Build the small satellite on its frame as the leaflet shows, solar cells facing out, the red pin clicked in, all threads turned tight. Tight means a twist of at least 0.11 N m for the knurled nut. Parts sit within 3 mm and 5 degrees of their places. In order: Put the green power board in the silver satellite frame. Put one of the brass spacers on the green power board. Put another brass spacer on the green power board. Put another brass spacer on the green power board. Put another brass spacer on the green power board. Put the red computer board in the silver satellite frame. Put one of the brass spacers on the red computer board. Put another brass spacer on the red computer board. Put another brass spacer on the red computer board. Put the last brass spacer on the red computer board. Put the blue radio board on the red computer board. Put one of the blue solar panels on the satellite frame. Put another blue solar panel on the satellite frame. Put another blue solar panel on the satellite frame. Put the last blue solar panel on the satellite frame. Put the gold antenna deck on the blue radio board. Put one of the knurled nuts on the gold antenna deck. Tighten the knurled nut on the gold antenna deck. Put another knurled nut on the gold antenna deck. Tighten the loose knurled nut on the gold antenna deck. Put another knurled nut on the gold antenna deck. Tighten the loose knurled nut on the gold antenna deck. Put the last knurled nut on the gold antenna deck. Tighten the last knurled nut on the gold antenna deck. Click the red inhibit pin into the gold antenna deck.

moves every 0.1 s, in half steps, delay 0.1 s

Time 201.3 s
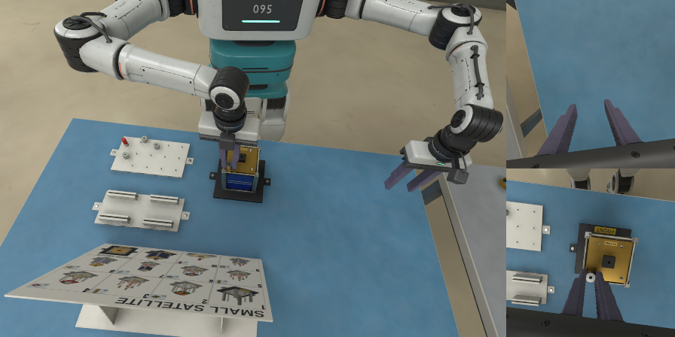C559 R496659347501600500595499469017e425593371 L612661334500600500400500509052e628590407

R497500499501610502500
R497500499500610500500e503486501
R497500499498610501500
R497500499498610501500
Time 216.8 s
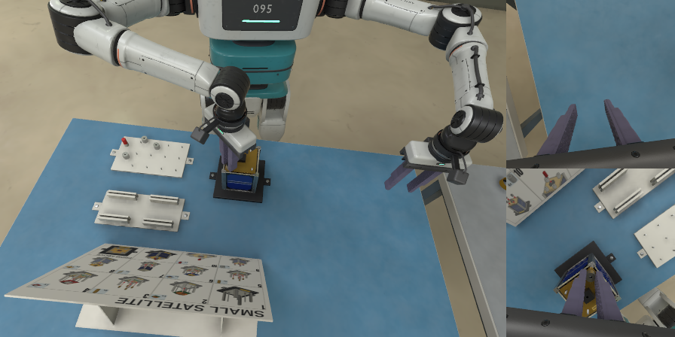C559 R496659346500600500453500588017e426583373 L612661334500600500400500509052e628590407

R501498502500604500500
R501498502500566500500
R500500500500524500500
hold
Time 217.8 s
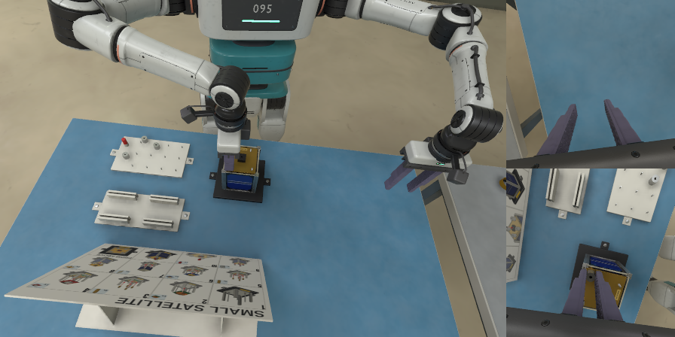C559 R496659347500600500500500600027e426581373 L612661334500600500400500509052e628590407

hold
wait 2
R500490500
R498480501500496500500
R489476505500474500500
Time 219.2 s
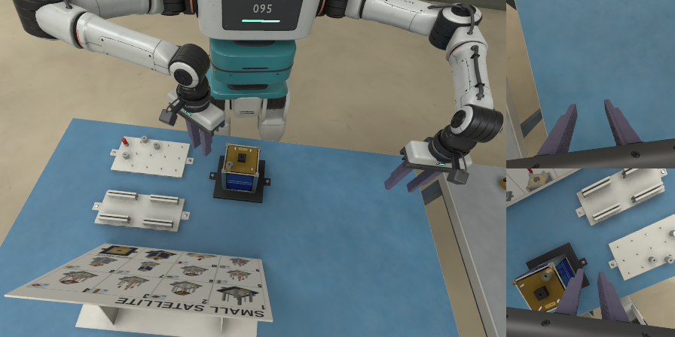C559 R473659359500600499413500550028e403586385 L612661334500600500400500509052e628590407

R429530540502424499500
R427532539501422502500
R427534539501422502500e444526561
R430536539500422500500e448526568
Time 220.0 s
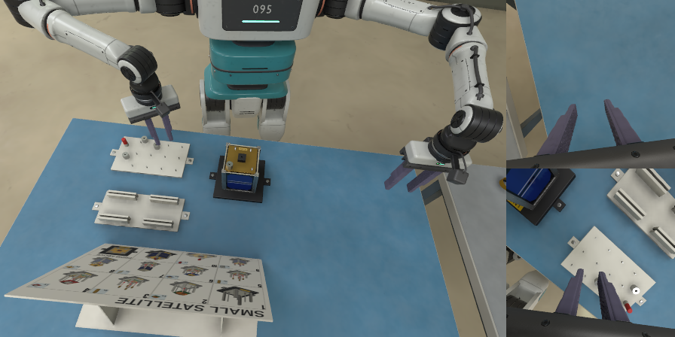C559 R443674375500600500420500440028e379598415 L612661334500600500400500509052e628590407

R454536524500430500500
R472528515500446500500
R488516507501466502500
R497506502501484502500
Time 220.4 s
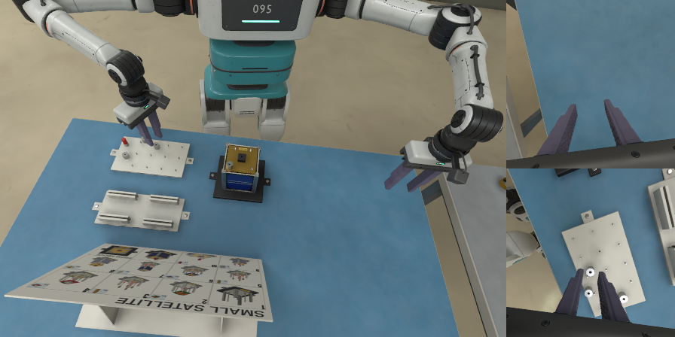C559 R436680379500600500449500414028e376602423 L612661334500600500400500509052e628590407

hold
hold
R500512500
R500524500
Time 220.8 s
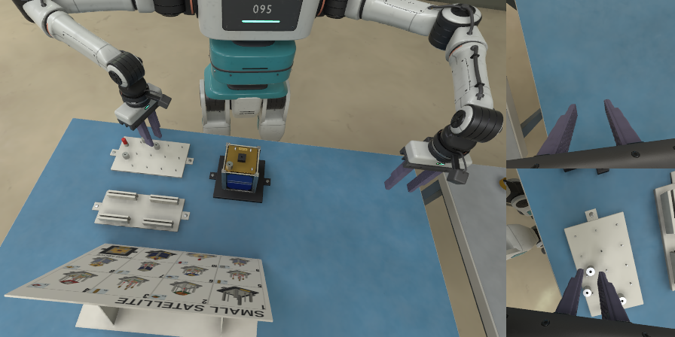C559 R436681379500600500451500413028e376602423 L612661334500600500400500509052e628590407

R500528500
R500526500
R500522500497500499500
R500516500
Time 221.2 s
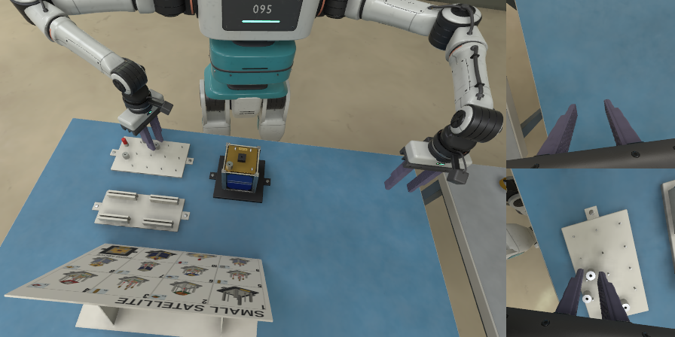C559 R436687379500600500451500413028e376603422 L612661334500600500400500509052e628590407

R500508500500500500500
hold
hold
hold
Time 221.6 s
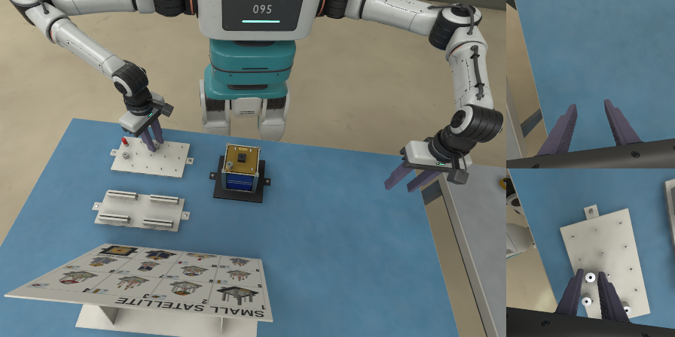C559 R436688379500600500451500413028e376603422 L612661334500600500400500509052e628590407

R500500500500500500473
hold
hold
hold
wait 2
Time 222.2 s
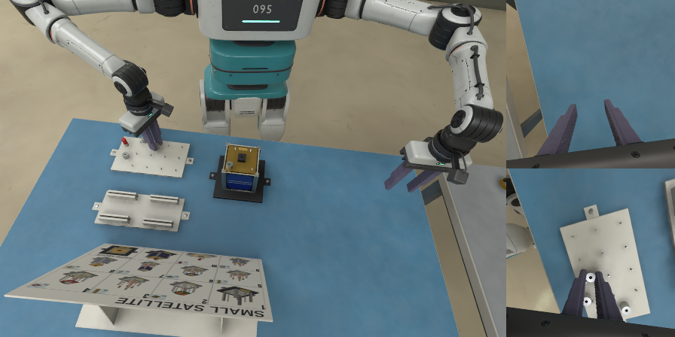C559 R436688379500600500451500413017e376603422 L612661334500600500400500509052e628590407

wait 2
R500486500
R503472501500496500500
R511462495500474500500
R524460490500448500500
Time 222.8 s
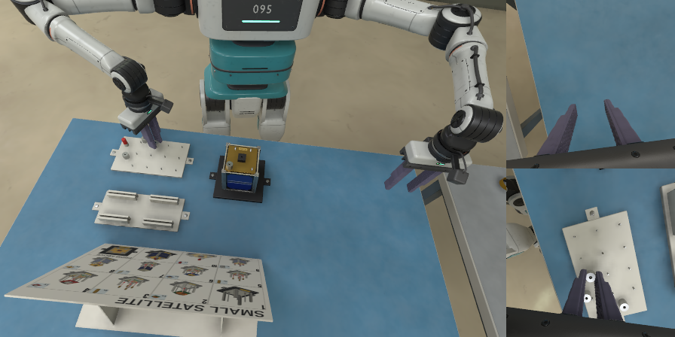C559 R437683379500600500459500409017e376602422 L612661334500600500400500509052e628590407

R544456479500432500500e518476451
R559452474500426500500
R568450469500424500500
R572450469502424499500
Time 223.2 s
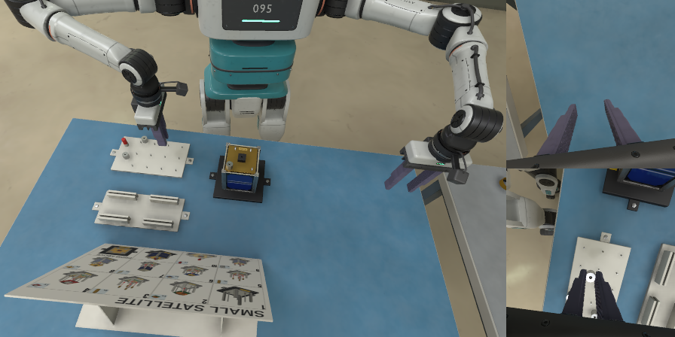C559 R449672374500600500512500401017e382596408 L612661334500600500400500509052e628590407

R577452465502424499500
R579454464500424500500e559466425
R581456463499422498500e566462432
R581458463499422498500
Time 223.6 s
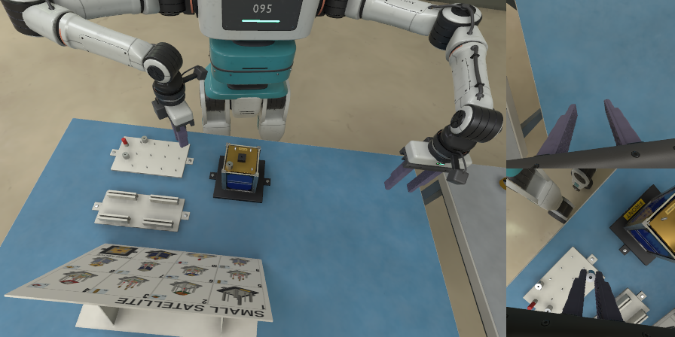C559 R466662366500600500564500424017e395589391 L612661334500600500400500509052e628590407

R581460463499424498500
R583462462499424498500
R581466463500422500500
R581470463500422500500
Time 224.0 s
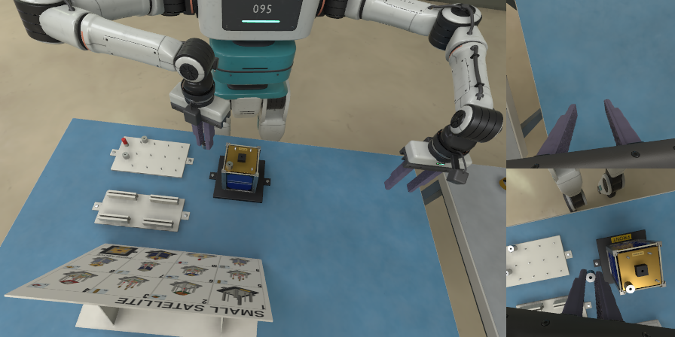C559 R484654358500600501596500472017e412585379 L612661334500600500400500509052e628590407

R579474464499422498500e576490464
R577480465499422498500e573490470
R574488467499424498500
R568496469499424498500
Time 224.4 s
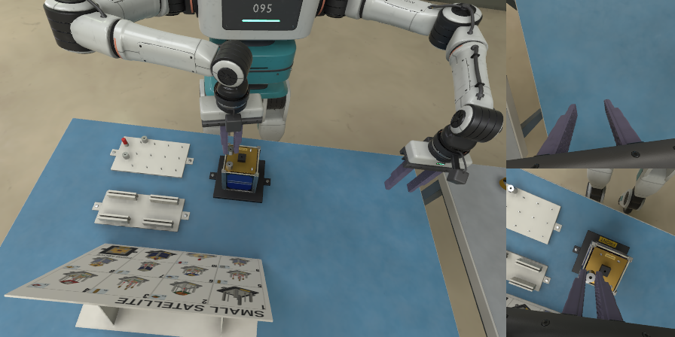C559 R500649350500600501596500529017e429583372 L612661334500600500400500509052e628590407

R560508472499424498500
R547522477497430499500
R529528486497448499500
R515526493499466498500
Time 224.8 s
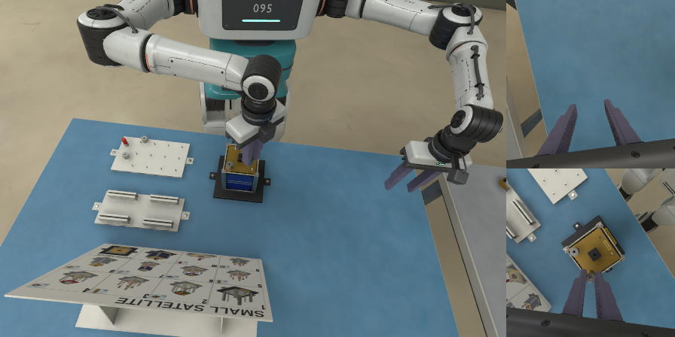C559 R511653346500600500570500571017e440587368 L612661334500600500400500509052e628590407

R503516498499484498500
R500506500
R500500500500500500500
hold
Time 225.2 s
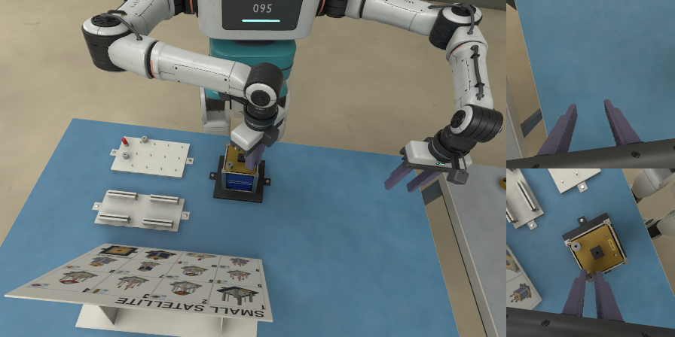C559 R511655345500600500565500576017e440589368 L612661334500600500400500509052e628590407

hold
hold
R500504500
R500508500
R500510500
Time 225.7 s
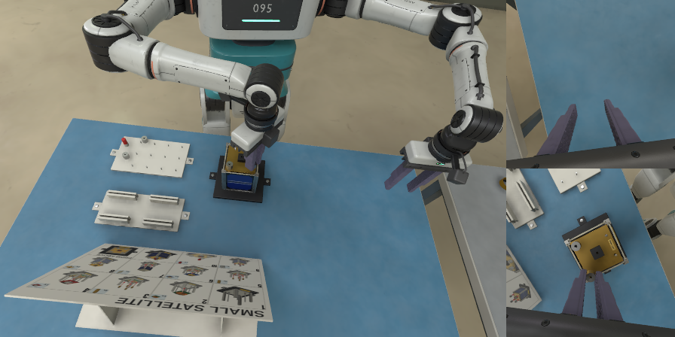C559 R512656345500600500565500576017e440589368 L612661334500600500400500509052e628590407

R500510500
R500510500
R500510500
R500510500
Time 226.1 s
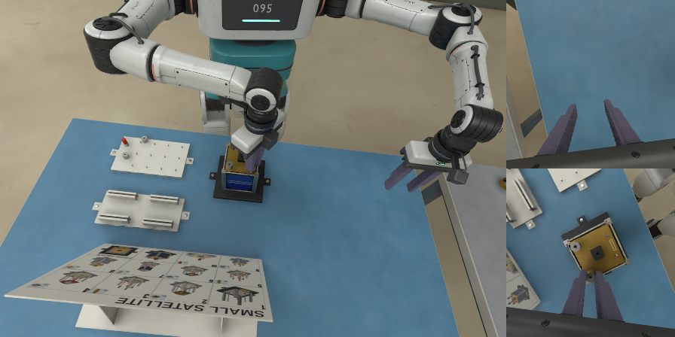C559 R512658345500600500565500576017e440590368 L612661334500600500400500509052e628590407

R500510500
hold
hold
R500502500500544500500
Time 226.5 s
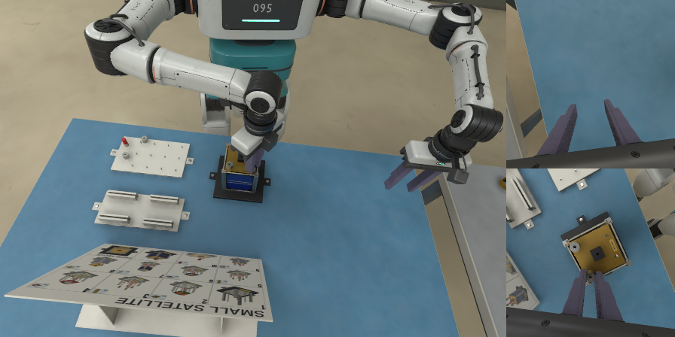C559 R512659345500600500565500576017e440591368 L612661334500600500400500509052e628590407

R500502500500588500500e501488502
R500502500500604500500
R500502500500606500500
R500502500501606502500
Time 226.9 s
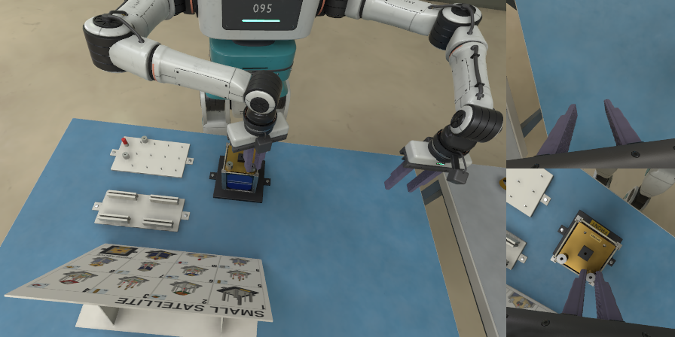C559 R512659345501600500599499515017e440589368 L612661334500600500400500509052e628590407

R500502500501606502500
R500502500500606500500
R500502500500606500500e502482503
R500502500500606500500
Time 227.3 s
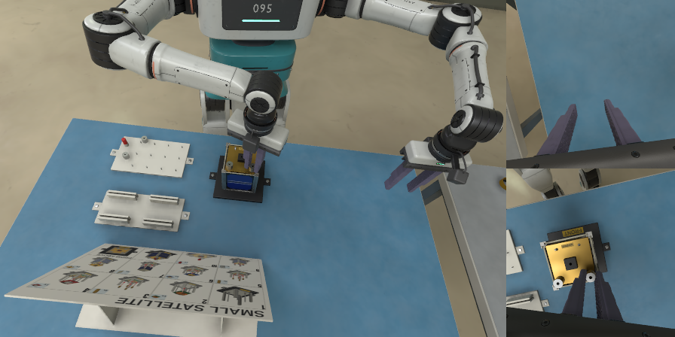C559 R512659345500600500580500440017e440586369 L612661334500600500400500509052e628590407

R500502500500606500500
R500502500500604500500
R500502500500604500500
R500502500500606500500
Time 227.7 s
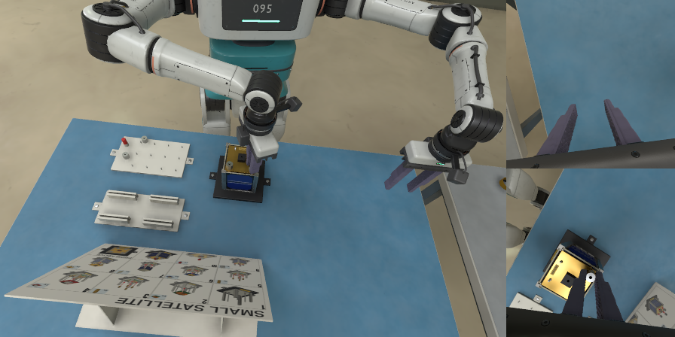C559 R512659345501600500514500401017e440584369 L612661334500600500400500509052e628590407

R500502500500606500500
R500502500500606500500e507484503
R500502500500606500500
R500502500500606500500
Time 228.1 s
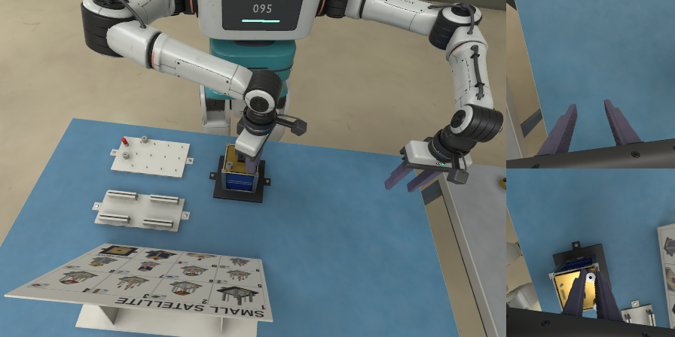C559 R512659345500600500438500421017e441581370 L612661334500600500400500509052e628590407

R500502500500606500500
R500502500500606500500e508482505
R500502500500606500500
R500502500500604500500
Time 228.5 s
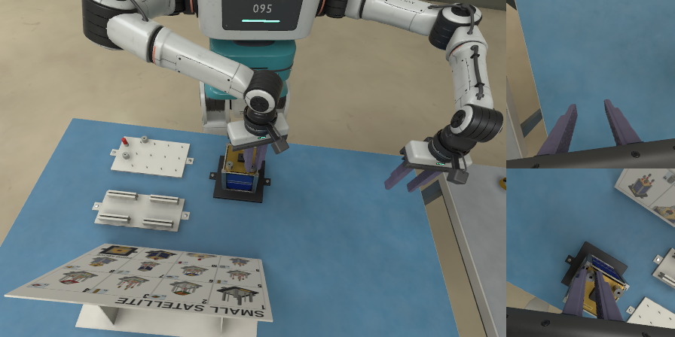C559 R512659345500600499401500489017e442577371 L612661334500600500400500509052e628590407

R500502500500604500500
R500502500500606500500e509480506
R500502500502606499500
R500502500500606500500
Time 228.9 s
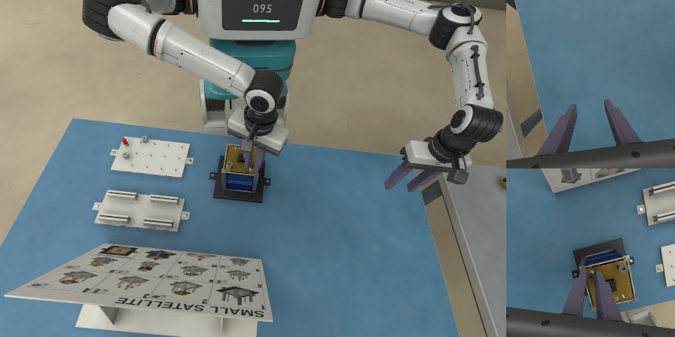C559 R512659345500600500422500563017e444573372 L612661334500600500400500509052e628590407

R500502500500606500500
R500502500500606500500
R500502500500590500510e513478509
R500502500500516500507
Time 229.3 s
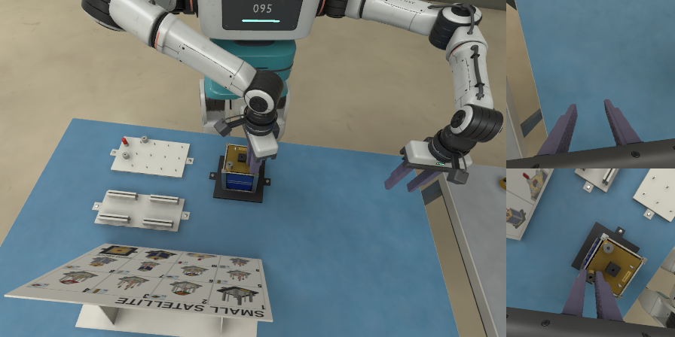C559 R512659345500600500486500599017e446569374 L612661334500600500400500509052e628590407

R500502500500436500500
R500502500500396500500
R499500498500390500500
R499498498500390500500
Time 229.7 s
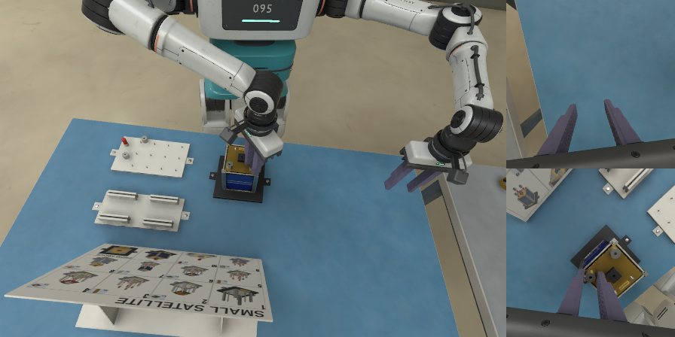C559 R511660345500600500431500572024e444573372 L612661334500600500400500509052e628590407

R500498500500390500500
R500500500500390500500
R500500500500390500500
R502500499500392500500e498512497
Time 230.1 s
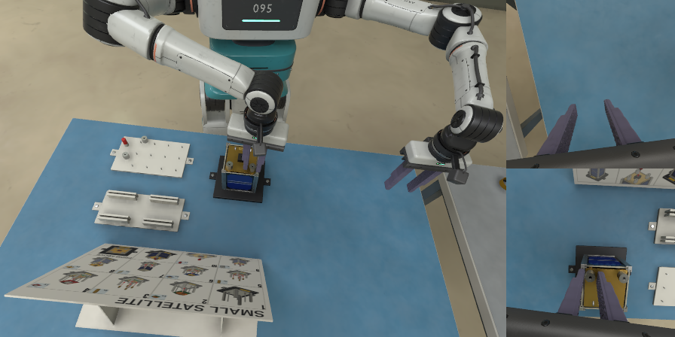C559 R511659345500600500400500498024e442578371 L612661334500600500400500509052e628590407

R500500500500392500500
R500500500499390498500
R500500500500390500500
R500500500500390500500
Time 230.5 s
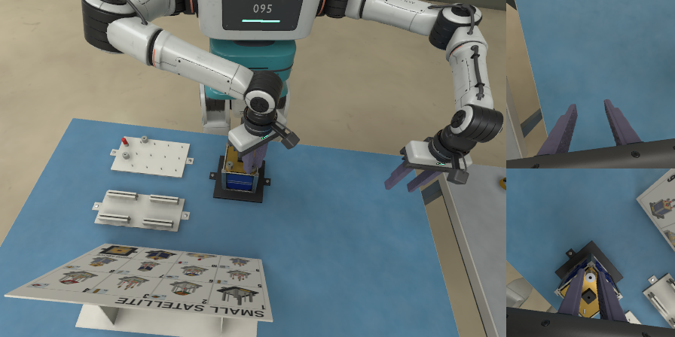C559 R511659345500600500433500426024e441581370 L612661334500600500400500509052e628590407

R500500500500390500500
R500500500500392500500
R500500500500392500500e499508498
R500500500500390500500
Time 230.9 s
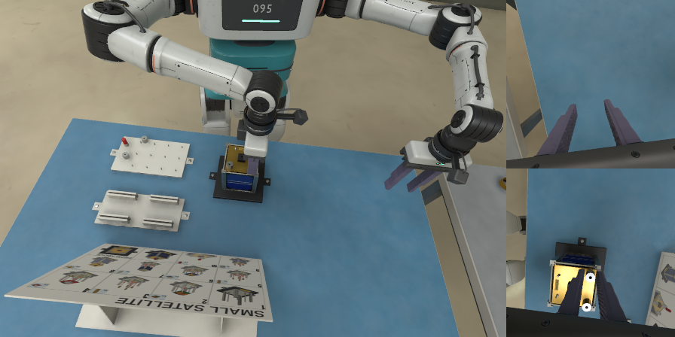C559 R511659345500600500509500400024e441584369 L612661334500600500400500509052e628590407

R500500500500390500500
R500500500500390500500
R500500500500390500500
R501502502501392502500
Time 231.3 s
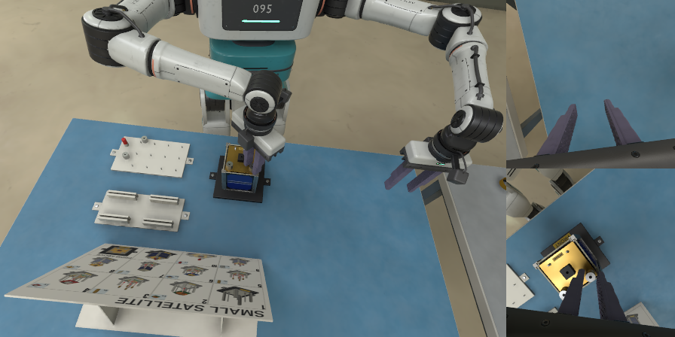C559 R511659345500600500579499439024e440587369 L612661334500600500400500509052e628590407

R500502500501392502500e502506499
R500500500500390500500
R500500500500390500500
R500500500500390500500
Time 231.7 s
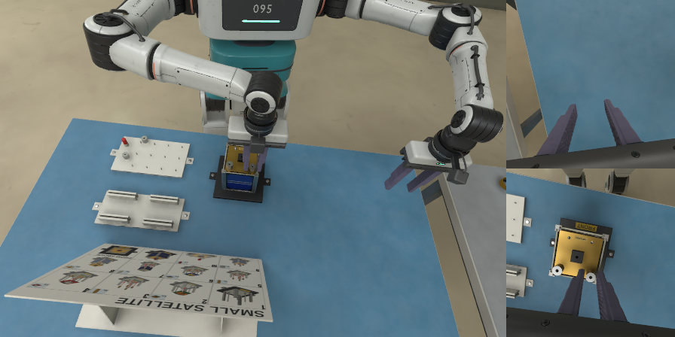C559 R511660345500600500599500516024e440589368 L612661334500600500400500509052e628590407

R500500500500390500500
R500500500500392500500
R500500500500398500500e500500500
R500500500500436500500
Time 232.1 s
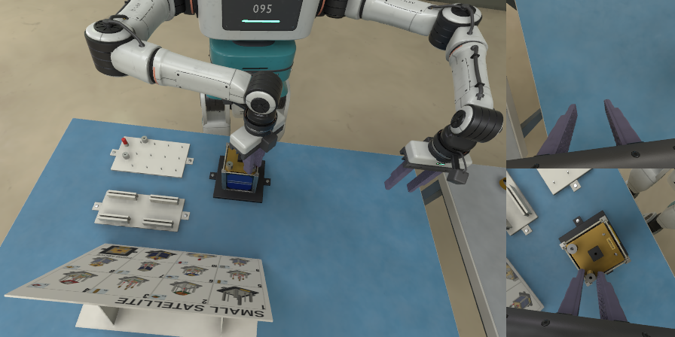C559 R511660345500600500557500582024e440591368 L612661334500600500400500509052e628590407

R500500500500478500500
hold
R500500500500500500477
hold
hold
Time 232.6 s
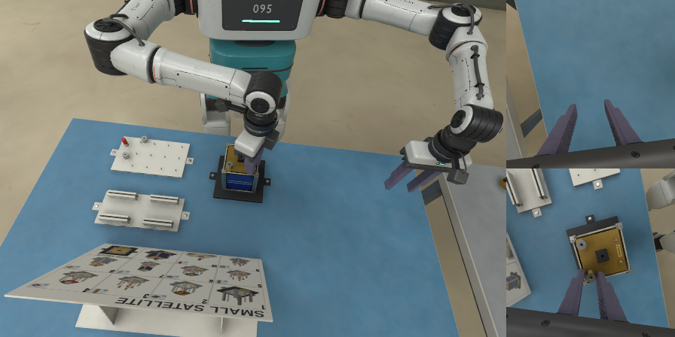C559 R511660345500600500548500588024e440591368 L612661334500600500400500509052e628590407

hold
hold
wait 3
R500500500500546500500
R500500500500592500500
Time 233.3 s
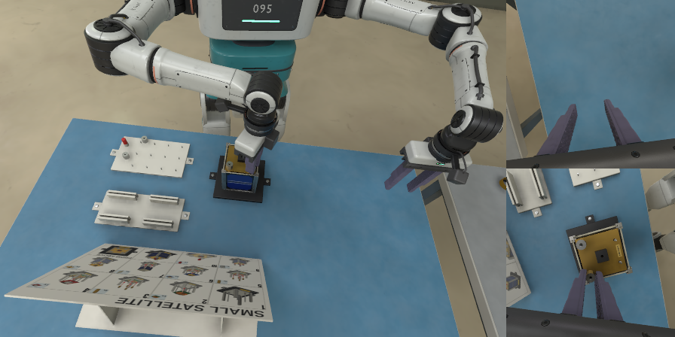C559 R511660345500600500552500586017e440590368 L612661334500600500400500509052e628590407

R500500500500608500500
R500500500500608500500
R500500500500610500500
R500500500500610500500
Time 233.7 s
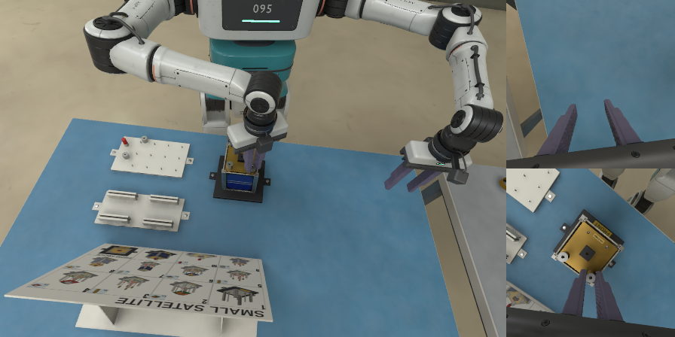C559 R512660345500600500598500522017e440589368 L612661334500600500400500509052e628590407

R499500498500610500500e504484502
R499500498500610500500
R499500498500610500500
R499500498501610502500
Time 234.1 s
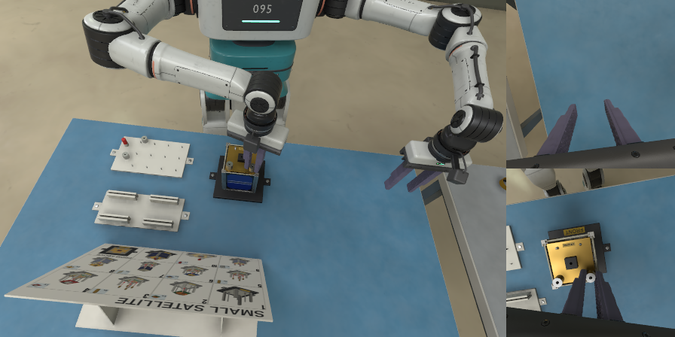C559 R512660345500600500582500443017e440587369 L612661334500600500400500509052e628590407

R499500498501610502500
R499500498500610500500
R499500498500608500500e502482503
R499500498500608500500
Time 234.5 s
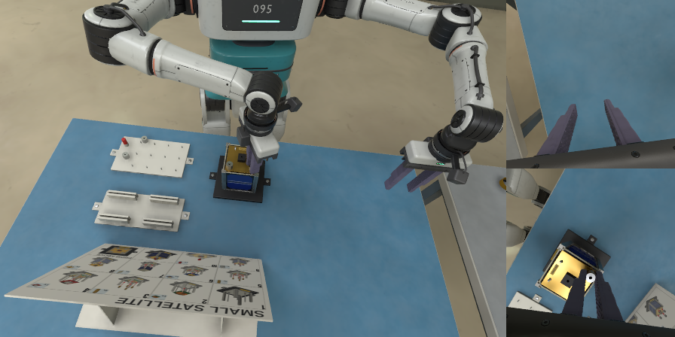C559 R512660345500600500514500401017e441584369 L612661334500600500400500509052e628590407

R500500500500610500500
R500500500500610500500
R500500500500610500500
R500500500501610502500
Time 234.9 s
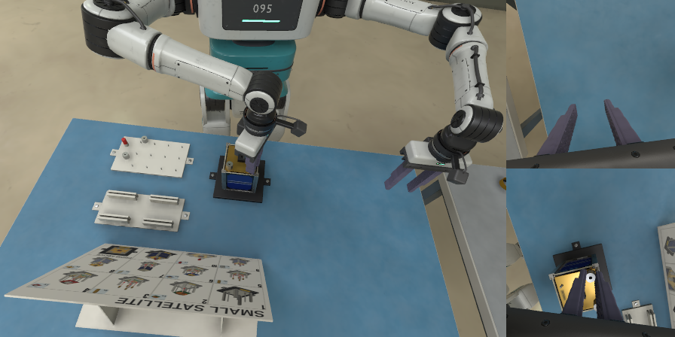C559 R512660345501600500437500422017e441581370 L612661334500600500400500509052e628590407

R500498500501610502500e506480506
R500498500500610500500
R500498500498608501500
R500498500498608501500
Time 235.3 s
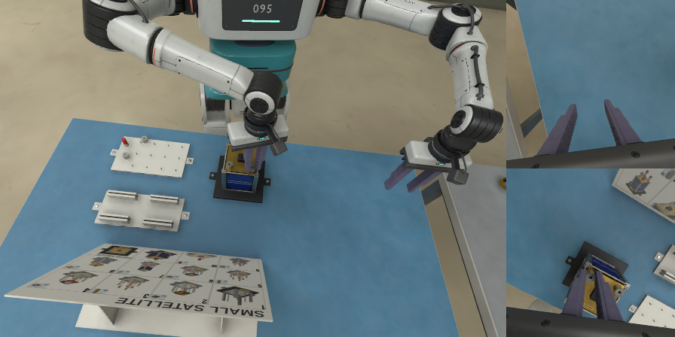C559 R512660345500600500400500493017e442577371 L612661334500600500400500509052e628590407

R500498500500610500500e510476508
R500498500500610500500
R500498500500610500500
R500498500500610500500
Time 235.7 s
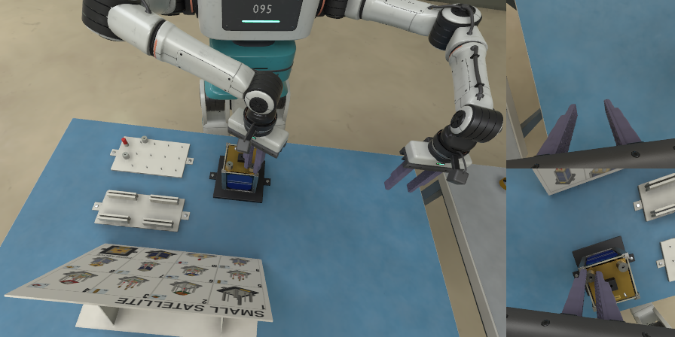C559 R512660345500600500427500569017e444573372 L612661334500600500400500509052e628590407

R500498500500610500500
R500498500501594502510
R500498500500518500506
R500498500500436500500
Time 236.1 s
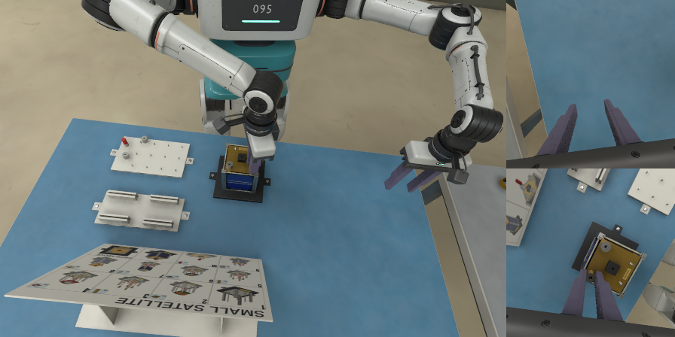C559 R511660345500600500488500599017e445570373 L612661334500600500400500509052e628590407

R500498500500398500500
R500502500500390500500
R500502500500390500500e493518493
R500500500500390500500
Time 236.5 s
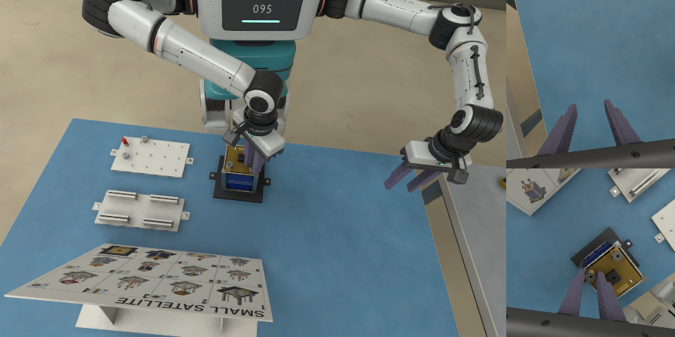C559 R512659345500600500424500565023e443574372 L612661334500600500400500509052e628590407

R500500500500390500500
R500502500500390500500
R500500500500392500500
R500500500500392500500
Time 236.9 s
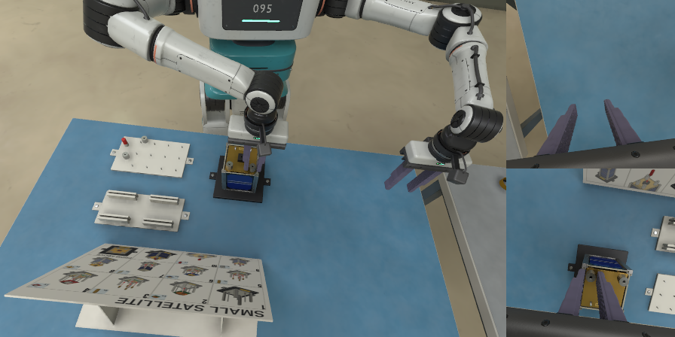C559 R512660345500600500401500488023e442579370 L612661334500600500400500509052e628590407

R500500500500390500500e496510498
R500500500500390500500
R500500500500390500500
R500500500500390500500
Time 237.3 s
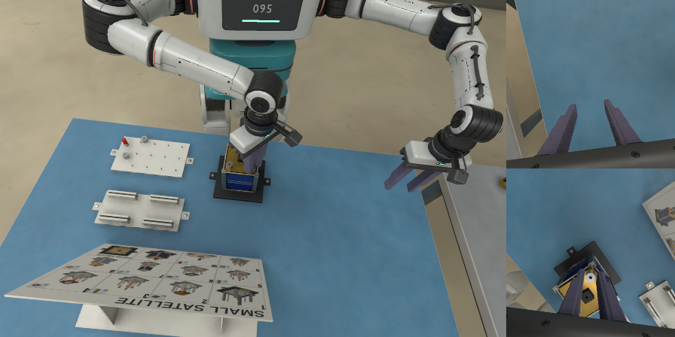C559 R512659345500600500441500419023e441582370 L612661334500600500400500509052e628590407

R500500500500392500500
R500500500500392500500
R498500501500390500500
R500500500502390499500e499508498
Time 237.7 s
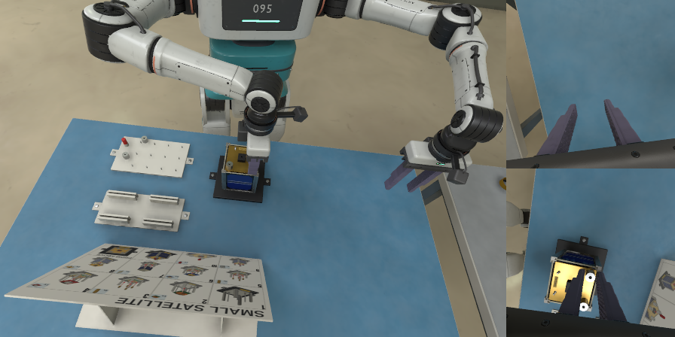C559 R512659345500600500519500402023e440585369 L612661334500600500400500509052e628590407

R500500500500390500500
R500500500500390500500
R500500500500392500500
R500502500500392500500
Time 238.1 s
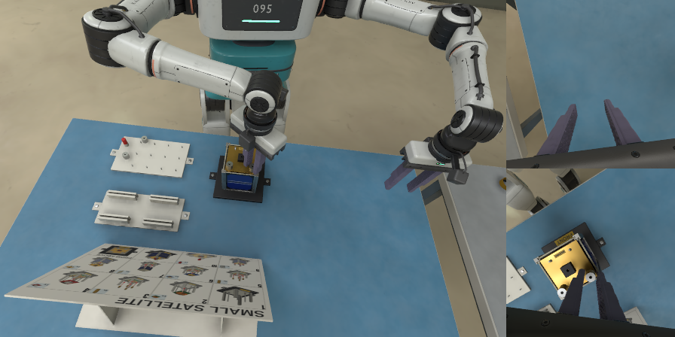C559 R511659345500600500585500447023e440588368 L612661334500600500400500509052e628590407

R500500500500390500500
R500500500500390500500
R500500500500390500500e502504499
R500500500498390501500
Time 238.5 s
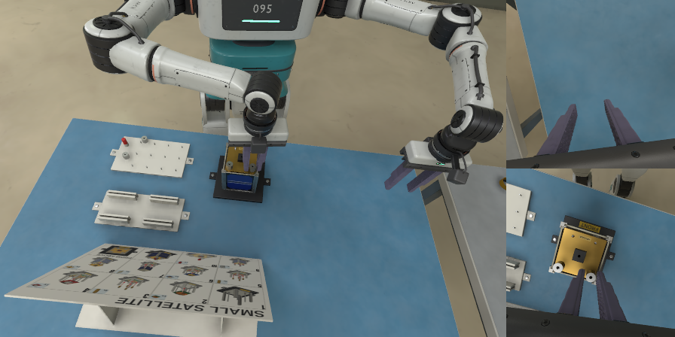C559 R512659345501600500596499526023e440590368 L612661334500600500400500509052e628590407

R500500500500392500500
R500500500500398500500
R500500500500436500500
hold
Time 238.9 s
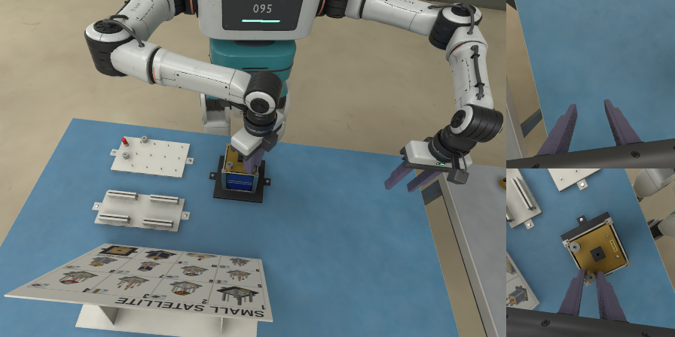C559 R512659345500600500552500585023e440592368 L612661334500600500400500509052e628590407

R500500500500496500500
R500500500500500500477
hold
hold
